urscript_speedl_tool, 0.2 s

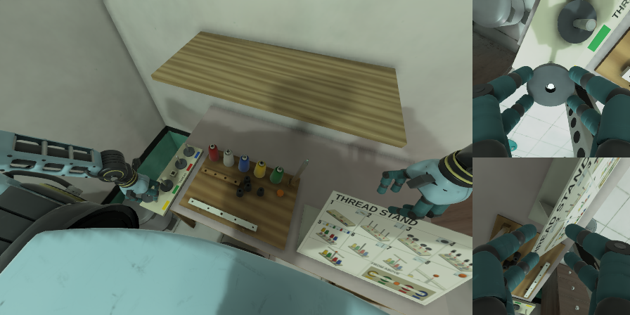R 381 395 132, 0 100 -1, 11 -1 -99, 29, tips 19 -23 131, 19 23 131, -19 23 131, -19 -23 131. L -337 624 224, 1 100 0, 99 -1 13, 37, tips 19 26 131, 19 -27 131, -19 -29 131, -19 27 131. Base. Head 18 58. Camera 730, 0 85 53, 100 0 0

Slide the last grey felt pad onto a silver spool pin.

speedl(in_tool([0.000, 0.000, 0.000, 0.00, 0.00, 0.00]), a=5) # right
rq_move(187) # right
set_thumb([0.000, 0.000, 0.000]) # right
set_index([0.000, 0.000, 0.000]) # right
set_middle([0.000, 0.000, 0.000]) # right
set_ring([0.000, 0.000, 0.000]) # right
speedl(in_tool([0.000, 0.000, 0.087, 0.00, 0.00, 0.00]), a=5) # left
rq_move(205) # left
set_thumb([0.000, 0.000, 0.000]) # left
set_index([0.000, 0.000, 0.000]) # left
set_middle([0.000, 0.000, 0.000]) # left
set_ring([0.000, 0.000, 0.000]) # left
set_base([0.000, 0.000, 0.00])
set_head([0.00, 0.00])
